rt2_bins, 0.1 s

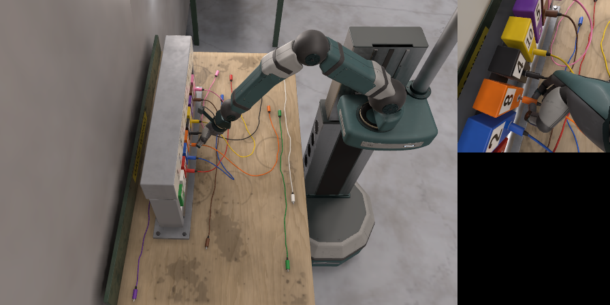R 76 -630 107, 54 -59 -60, -73 3 -69, 2, tips 17 34 106, 18 57 108, 6 45 62. Base. Camera 892 -505 1340, -54 0 -84, 0 100 0

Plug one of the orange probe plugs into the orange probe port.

0 128 127 128 128 128 128 255 128 128 128 128 128 128 128 128 128 128 128 128
